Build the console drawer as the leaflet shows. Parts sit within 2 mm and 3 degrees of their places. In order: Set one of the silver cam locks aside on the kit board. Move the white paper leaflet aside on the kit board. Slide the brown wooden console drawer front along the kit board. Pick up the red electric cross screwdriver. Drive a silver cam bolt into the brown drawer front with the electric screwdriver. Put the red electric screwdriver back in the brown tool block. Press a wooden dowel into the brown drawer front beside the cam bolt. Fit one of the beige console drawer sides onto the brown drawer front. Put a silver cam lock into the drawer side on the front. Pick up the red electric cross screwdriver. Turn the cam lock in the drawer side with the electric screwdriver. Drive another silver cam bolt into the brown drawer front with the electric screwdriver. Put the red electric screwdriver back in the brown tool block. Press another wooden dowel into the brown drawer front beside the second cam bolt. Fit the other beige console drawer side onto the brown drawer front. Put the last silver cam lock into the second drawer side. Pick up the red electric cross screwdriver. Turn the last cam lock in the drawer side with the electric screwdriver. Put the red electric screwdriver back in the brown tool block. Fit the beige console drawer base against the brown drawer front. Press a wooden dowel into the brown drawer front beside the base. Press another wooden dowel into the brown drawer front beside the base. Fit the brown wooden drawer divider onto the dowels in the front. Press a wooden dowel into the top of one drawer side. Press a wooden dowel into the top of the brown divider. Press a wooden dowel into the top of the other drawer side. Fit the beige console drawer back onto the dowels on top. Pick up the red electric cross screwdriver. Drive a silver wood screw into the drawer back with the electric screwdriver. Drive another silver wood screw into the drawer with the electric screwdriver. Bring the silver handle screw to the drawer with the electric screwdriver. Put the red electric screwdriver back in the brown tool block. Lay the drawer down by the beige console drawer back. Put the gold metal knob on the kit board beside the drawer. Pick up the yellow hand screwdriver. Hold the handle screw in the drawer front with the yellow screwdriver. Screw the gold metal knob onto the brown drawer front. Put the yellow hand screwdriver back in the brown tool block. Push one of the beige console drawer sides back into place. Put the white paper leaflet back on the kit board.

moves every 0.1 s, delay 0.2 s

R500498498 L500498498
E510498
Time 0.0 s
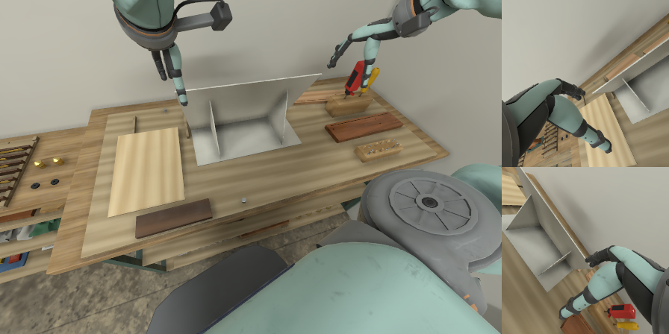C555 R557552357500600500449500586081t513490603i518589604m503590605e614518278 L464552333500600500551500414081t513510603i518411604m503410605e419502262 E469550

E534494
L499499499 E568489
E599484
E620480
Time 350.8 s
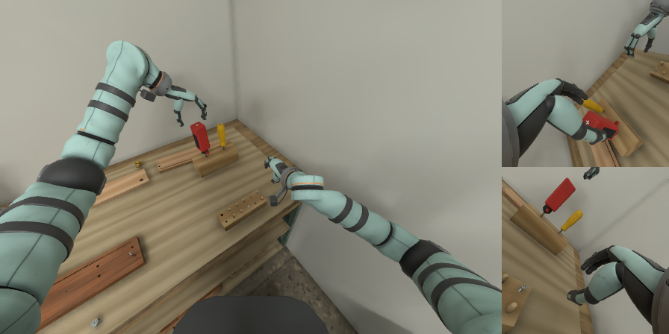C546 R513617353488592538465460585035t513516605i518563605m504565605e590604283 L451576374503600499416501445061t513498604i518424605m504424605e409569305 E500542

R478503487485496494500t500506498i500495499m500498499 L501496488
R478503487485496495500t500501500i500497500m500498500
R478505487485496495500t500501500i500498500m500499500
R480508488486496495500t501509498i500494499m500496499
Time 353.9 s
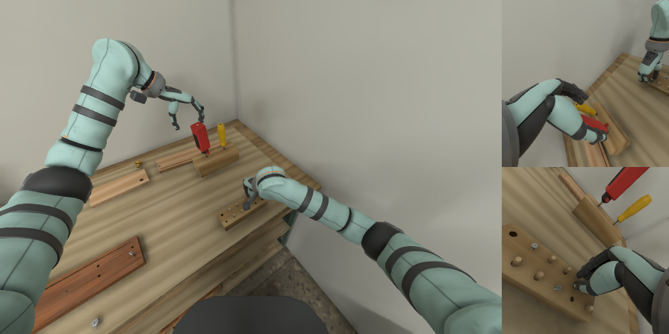C546 R497634343500600500453500588004t513531605i518547606m504548606e574604290 L451574368503600497416501445061t513498604i518424605m504424605e406570303 E500542

Rt500504498i500496498m500499499
Rt500506497i500497498m500499498
Ri500498499
Rt500505499m500497499
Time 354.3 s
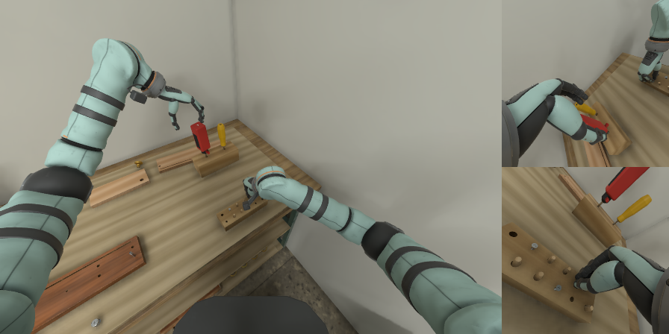C546 R497634343500600500453500588000t513533605i518543605m503547606e574604290 L451574368503600497416501445061t513498604i518424605m504424605e406570303 E500542

Rm500496499
hold
hold
R501488499 L488497497501501501500
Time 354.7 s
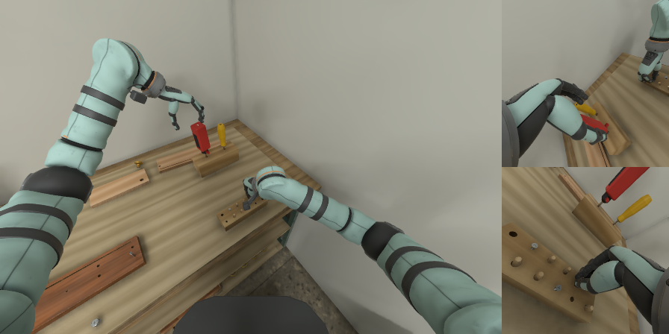C546 R497634343500600500453500588000t513534605i518543605m503547606e574604290 L451574368503600497416501445061t513498604i518424605m504424605e406570303 E500542

R500477498 L474495495501502501500
R499469498 L462494494501503500500
R499463497 L455494493501504501500
R497456492 L452494492501505501500
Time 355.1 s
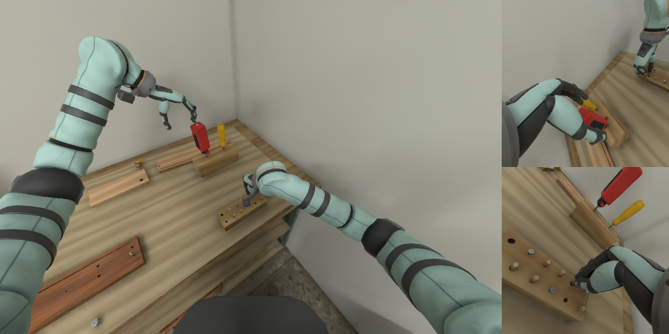C546 R497628343500600500453500588000t513534605i518543605m503547606e574603291 L443573367502600498415501447061t513498604i518424605m504424605e402570301 E500542

R496452487500501500500 L452493492500505501500
R495451484 L455493493500504502500
R493452482501501501500 L460493494501504502500
R491457478501502501500 L470495495501503501500e496494498
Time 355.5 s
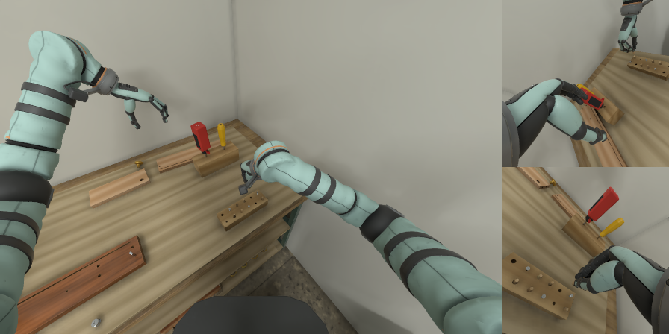C546 R496606338500600501454499589000t513534605i518543605m503547606e572594299 L420571365501600499411501454061t513498604i518424605m504424605e392565295 E500542

R491463475501502500500 L481496496500502501500
R491475475501502500500 L491497497500501501500
R493486478
R497493487
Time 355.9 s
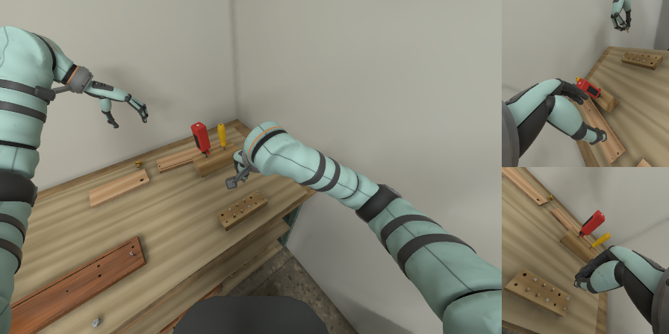C546 R491591328499600503457497590000t513534605i518543605m503547606e568584305 L410570363500600500410500457061t513498604i518424605m504424605e390563294 E500542

R500497495500500500500
R501499499
hold
Rt499504498m501496498
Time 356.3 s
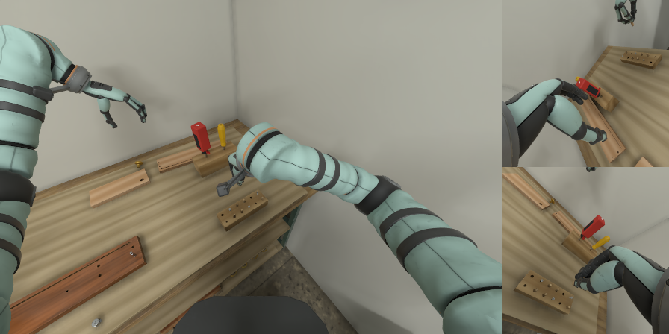C546 R490590325499600503457497590000t513534605i518543605m503547606e567581307 L410570363500600500410500457061t513498604i518424605m504424605e390563294 E500542

hold
B500501503
B501503512
B502507525
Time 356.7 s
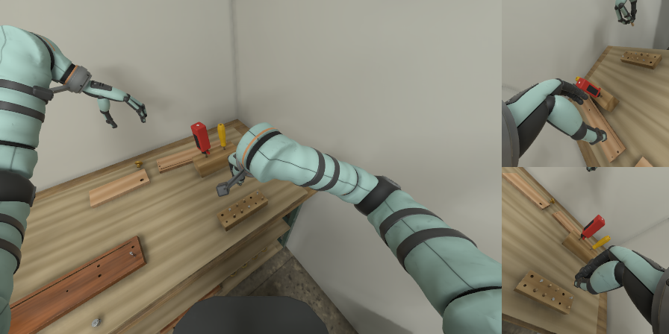C546 R490590325499600503457497590000t513534604i518542605m504547606e567582306 L410570363500600500410500457061t513498604i518424605m504424605e390563294 E500542

B503511538
B503514549
B503517559
B503519566
